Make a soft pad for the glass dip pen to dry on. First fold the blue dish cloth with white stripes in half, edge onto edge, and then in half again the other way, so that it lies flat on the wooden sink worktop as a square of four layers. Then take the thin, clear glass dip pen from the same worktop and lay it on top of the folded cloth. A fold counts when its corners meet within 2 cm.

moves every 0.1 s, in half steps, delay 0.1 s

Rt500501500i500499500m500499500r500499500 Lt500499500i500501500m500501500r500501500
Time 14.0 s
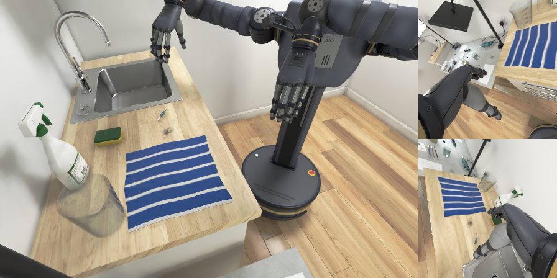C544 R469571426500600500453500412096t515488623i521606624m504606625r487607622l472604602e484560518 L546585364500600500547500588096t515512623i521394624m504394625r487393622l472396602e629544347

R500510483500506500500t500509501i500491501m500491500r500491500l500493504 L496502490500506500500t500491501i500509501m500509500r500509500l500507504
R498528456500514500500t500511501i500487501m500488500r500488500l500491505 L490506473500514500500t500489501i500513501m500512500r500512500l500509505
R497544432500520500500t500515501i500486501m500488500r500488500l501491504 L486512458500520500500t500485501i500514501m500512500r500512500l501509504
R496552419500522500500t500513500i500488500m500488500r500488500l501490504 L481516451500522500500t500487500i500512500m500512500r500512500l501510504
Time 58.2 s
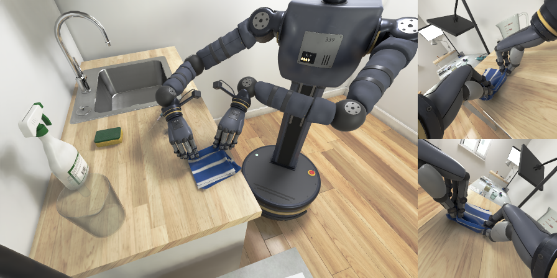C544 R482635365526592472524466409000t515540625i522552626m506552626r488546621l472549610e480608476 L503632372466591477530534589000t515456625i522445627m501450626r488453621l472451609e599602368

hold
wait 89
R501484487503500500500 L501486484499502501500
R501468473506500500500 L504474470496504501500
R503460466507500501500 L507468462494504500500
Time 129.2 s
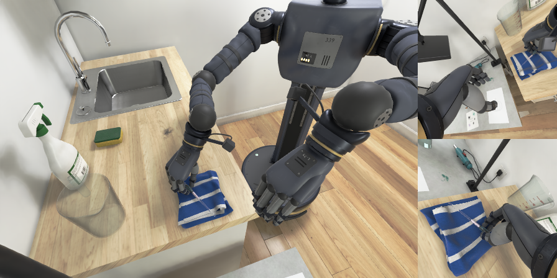C544 R479636333500600500435500424010t515532625i522559626m504557625r487551621l472553609e492605431 L530597301500600500588500547056t515488625i521418625m504418626r488417622l472416610e623563345

Rt500496500i500506500m500507500r500511500l500509500
Rr500512500
Rr500509500l500509500
hold
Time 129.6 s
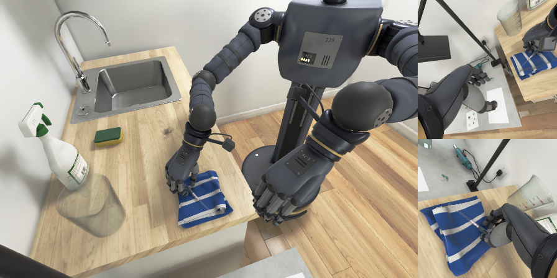C544 R479636333500600500435500424021t515528625i521564626m504564625r487562621l472562609e492605431 L530597301500600500588500547056t515488625i521418625m504418626r488417622l472416610e623563345

Rt500501500
hold
hold
R500482500i500499500
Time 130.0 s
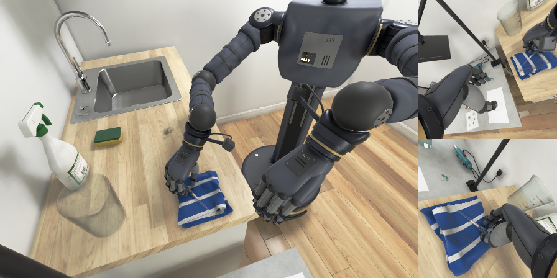C544 R479636333500600500435500424021t515529625i521565626m504565625r487566621l472568609e492605431 L530597301500600500588500547056t515488625i521418625m504418626r488417622l472416610e623563345

R500462500t500497500i500503500m500503500r500503500l500503500
R503452506t500488500i500511500m500512500r500511500l500511500
R507452513t500481499i500519499m500516500r500515500l500516501
R516444527m500516500r500513500l501513500
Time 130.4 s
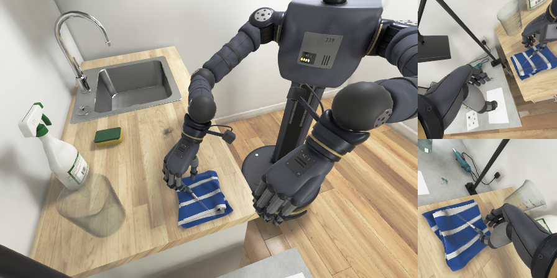C544 R479628334500600500435500424034t515522625i522572626m504572625r487572622l472575609e491603430 L530597301500600500588500547056t515488625i521418625m504418626r488417622l472416610e623563345

R523432540i499509500r500510500l501506500
R527428549t500496500l500504499
R530428552e479476518
R530428552
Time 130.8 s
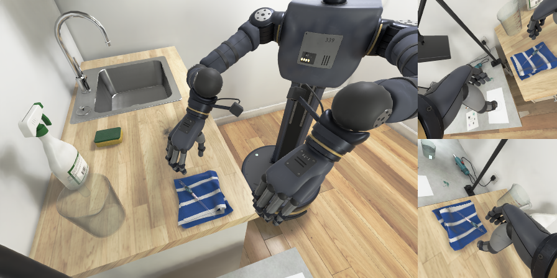C544 R484613343500600499435500424060t515509624i521585626m504584625r487585622l473585609e488600433 L530597301500600500588500547056t515488625i521418625m504418626r488417622l472416610e623563345

R528430551l500501500
R524440544
R517452534
R510474518
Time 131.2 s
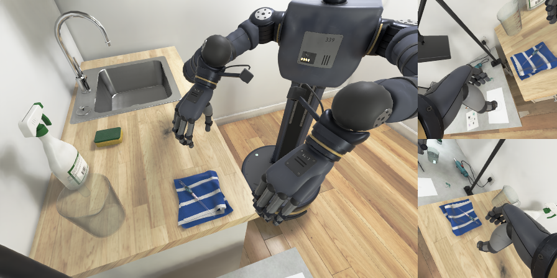C544 R490599353500600499435499424061t515509624i521585626m504584625r487585622l472587609e484595436 L530597301500600500588500547056t515488625i521418625m504418626r488417622l472416610e623563345

hold
R500500500
hold
hold
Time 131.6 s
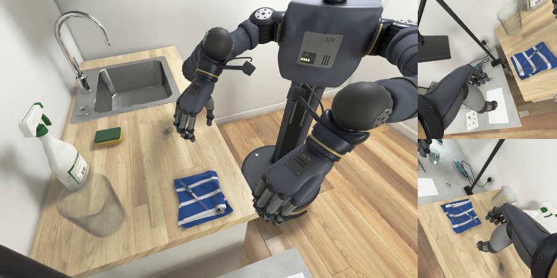C544 R491597355500600500435500424061t515509624i521585626m504584625r487585622l472587609e484594436 L530597301500600500588500547056t515488625i521418625m504418626r488417622l472416610e623563345

hold
hold
hold
hold
